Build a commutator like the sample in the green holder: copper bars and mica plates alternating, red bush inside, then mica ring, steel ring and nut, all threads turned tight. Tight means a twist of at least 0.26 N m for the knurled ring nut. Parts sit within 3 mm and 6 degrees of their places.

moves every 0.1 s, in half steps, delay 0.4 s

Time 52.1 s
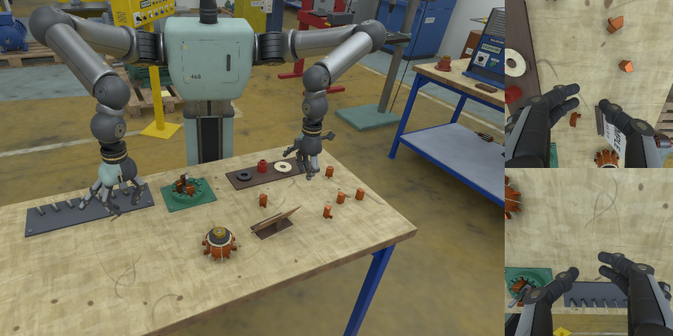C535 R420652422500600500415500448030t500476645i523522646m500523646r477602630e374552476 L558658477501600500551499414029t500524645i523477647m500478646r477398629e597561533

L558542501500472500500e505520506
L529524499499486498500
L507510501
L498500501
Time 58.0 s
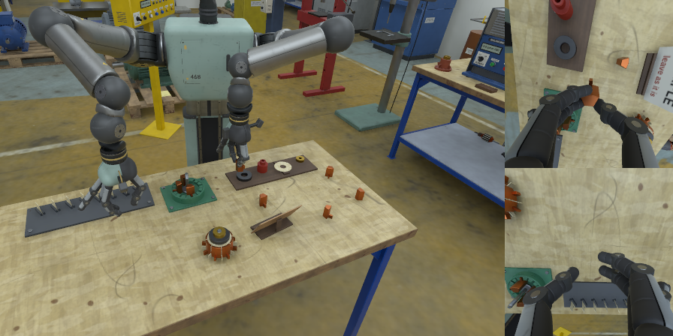C535 R420652422500600500415500448030t500476645i523522646m500523646r477602630e374552476 L490652481499600503554503416012t500516644i523496645m500487647r477416643e560553499

L435526507499508503500e438524486
L467516505499506503500e465516492
L487508504e483508497
hold
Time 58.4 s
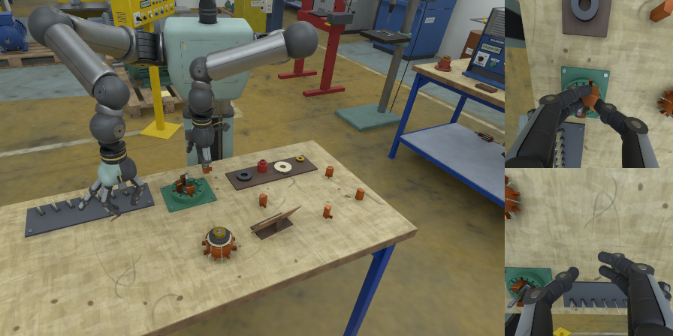C535 R419652422500600500415500448030t500476645i523522646m500523646r477602630e374552476 L460658482498600505543505410011t500516644i523495645m500487647r477416643e529557488

hold
hold
hold
hold
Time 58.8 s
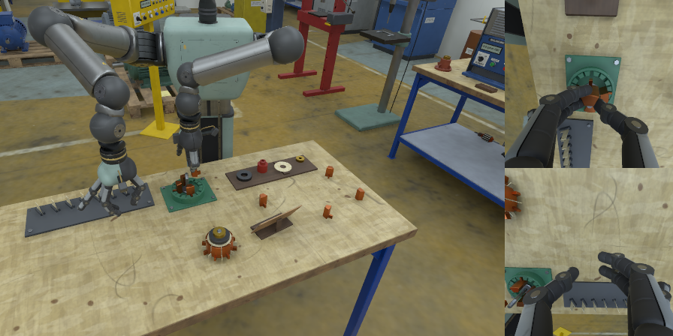C535 R420652422500600500415500448030t500476645i523522646m500523646r477602630e374552475 L455661483498600505540505409011t500516644i523495645m500487647r477416643e524559487

L504498503
L505498502
Lt500486494i500504499m500519491
L504498503
hold
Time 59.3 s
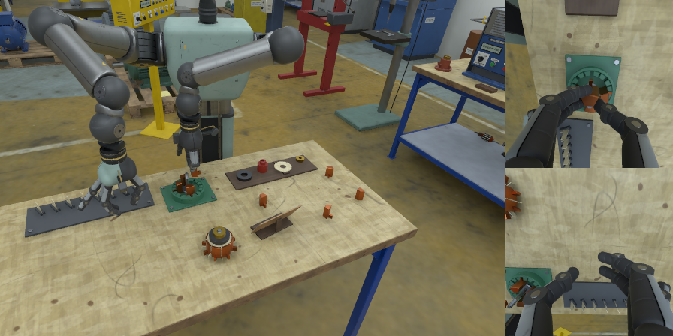C535 R419652422500600500415500448030t500476645i523522646m500523646r477602630e374552475 L455660483498600505540505409011t500516644i523495645m500487647r477416643e525559487

hold
hold
hold
hold
